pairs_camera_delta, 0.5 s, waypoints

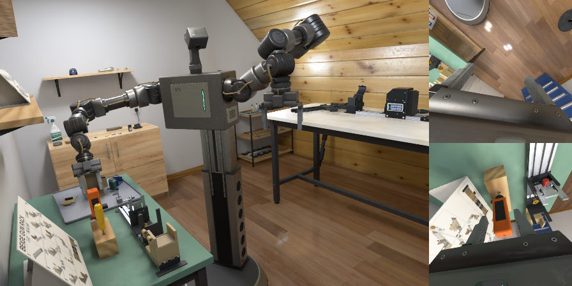R -506 193 1231, 32 93 -21, 88 -20 43, 56. L 236 -58 1041, 9 96 27, 88 5 -47, 110. Base. Camera 1527, -9 -96 -27

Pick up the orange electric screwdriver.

R: position x=+30 y=+57 z=-40 rotation rx=-0.3 ry=-6.5 rz=-1.7 | L: position x=+0 y=+0 z=+0 | base forward=+0 left=+0 turn_left=+0.0
